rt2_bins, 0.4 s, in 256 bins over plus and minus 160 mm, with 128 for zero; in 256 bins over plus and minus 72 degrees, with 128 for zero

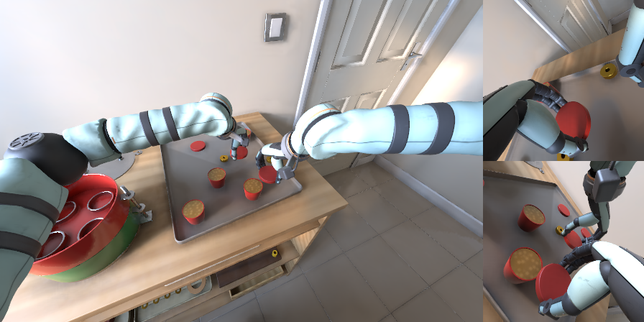R 529 -43 80, 0 0 -100, 78 63 0, 53, tips 13 5 105, 19 70 105, 3 71 105. L 635 47 63, 1 0 -100, -94 35 -1, 53, tips 13 -6 105, 18 -72 105, 3 -72 105. Base. Head 4 29. Camera 217 6 415, 72 6 -69, 7 -100 -2

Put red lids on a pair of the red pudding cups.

0 112 158 133 128 128 107 134 128 128 128 128 128 128 128 128 128 74 165 152 128 128 128 134 128 128 128 128 128 128 128 128 128 128 128 128 128 128
